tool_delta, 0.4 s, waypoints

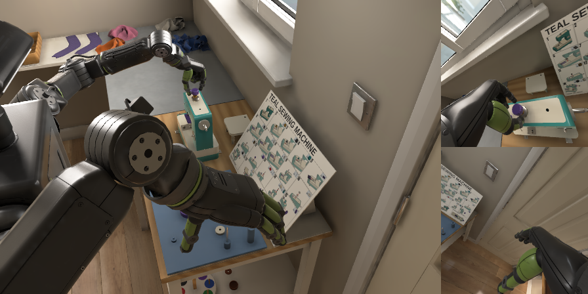R 6 419 313, 0 100 0, 96 0 29, 96, tips 15 -12 123, 21 106 124, 4 106 125, -13 107 122, -28 104 102. L -98 682 1125, 0 100 0, -76 0 -65, 20, tips 15 -22 124, 15 -71 126, 6 -43 74, -10 -40 66, -22 -39 59. Base. Camera 930, -1 64 77, 100 1 0

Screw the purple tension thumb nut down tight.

R500501500500500500500 L501499500500500447499t500500500i500500500m500499500r500500500l500500499 B500500500
